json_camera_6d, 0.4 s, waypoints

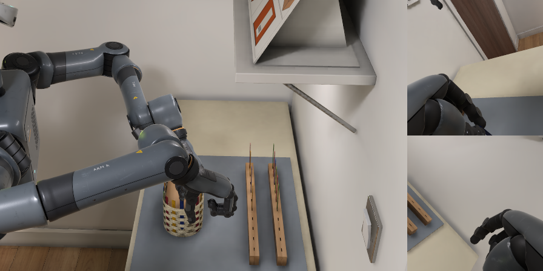R 18 166 1276, 0 84 54, 99 -9 14, 45, tips 17 5 123, 27 88 125, 6 44 74, -13 40 67. L -53 150 1580, -2 89 46, -60 -38 71, 0, tips 16 -42 123, 24 -53 124, 6 -45 64, -14 -43 56. Base. Camera 1134, 0 -84 -54
{"right": {"position": [0.018, 0.166, 1.276], "rotation": [-0.167, -0.529, 0.832, 0.986, -0.087, 0.143], "gripper": 0.045, "thumb": [0.017, 0.005, 0.123], "index": [0.027, 0.088, 0.125], "middle": [0.006, 0.044, 0.074], "ring": [-0.013, 0.040, 0.067]}, "left": {"position": [-0.053, 0.150, 1.580], "rotation": [-0.802, 0.261, -0.537, -0.597, -0.376, 0.709], "gripper": 0.000, "thumb": [0.016, -0.042, 0.123], "index": [0.024, -0.053, 0.124], "middle": [0.006, -0.045, 0.064], "ring": [-0.014, -0.043, 0.056]}, "base": [0.000, 0.000, 0.000]}

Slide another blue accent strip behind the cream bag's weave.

{"right": {"position": [0.018, 0.166, 1.276], "rotation": [-0.167, -0.529, 0.832, 0.986, -0.087, 0.143], "gripper": 0.045, "thumb": [0.017, 0.005, 0.123], "index": [0.027, 0.088, 0.125], "middle": [0.006, 0.044, 0.075], "ring": [-0.013, 0.040, 0.067]}, "left": {"position": [-0.053, 0.169, 1.592], "rotation": [-0.802, 0.263, -0.536, -0.597, -0.375, 0.710], "gripper": 0.000, "thumb": [0.016, -0.039, 0.123], "index": [0.024, -0.056, 0.124], "middle": [0.006, -0.045, 0.064], "ring": [-0.013, -0.043, 0.056]}, "base": [0.000, 0.000, 0.000]}
